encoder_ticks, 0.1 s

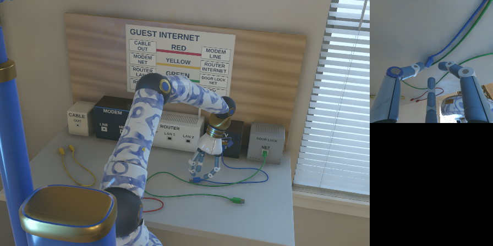R joints -2 54 -39 78 -140 -77 -58, 538 -136 46, -17 25 -95, -96 -25 10, 34, tips 0 -25 147, 22 12 147, -21 13 146. Torso joints 505. Base. Camera -609 -237 848, 87 12 -47, 16 -99 4
2021,2662,1601,2940,455,1168,1386,34,0,-25,147,22,12,147,-21,13,146,505,0,0,2048

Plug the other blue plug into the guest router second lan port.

2023,2665,1607,2944,455,1179,1368,34,0,-25,147,22,12,147,-22,12,147,505,0,0,2048
